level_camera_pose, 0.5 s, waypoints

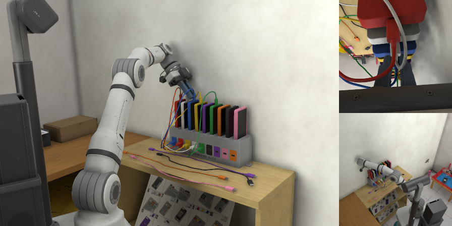R 83 285 1456, 52 77 -37, 62 -5 78, 12. Camera 532, -1 24 97, 100 4 0
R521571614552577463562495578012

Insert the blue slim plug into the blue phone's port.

R521572614552577464562495578000
